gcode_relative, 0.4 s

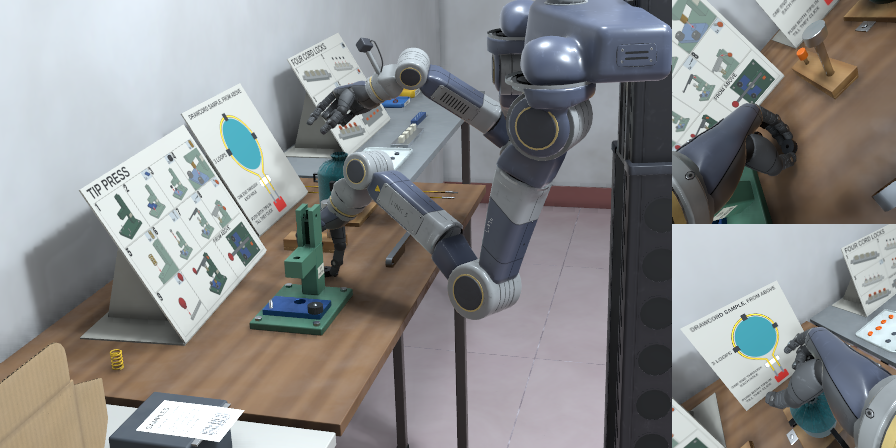R 491 -410 211, 71 33 -62, 42 -91 0, 48, tips 15 4 124, 15 90 125, 7 44 74, -10 40 66, -22 39 59. L 460 -78 15, 0 0 -100, -90 44 0, 18, tips 15 -28 125, 24 -61 125, 7 -60 125, -10 -40 63, -21 -40 57. Base. Camera 258 1651 714, 10 -94 -33, -99 -8 -6

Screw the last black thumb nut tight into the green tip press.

T1 G91 G1 X0.0 Y0.0 Z0.0 A0.0 B0.0 C0.0 S47.8
T2 G91 G1 X0.2 Y-0.2 Z14.3 A0.0 B0.0 C0.0 S3.0
T2 M100 (ring) 0.1 0.0 -4.6
T2 M100 (little) 0.2 -1.5 -2.2
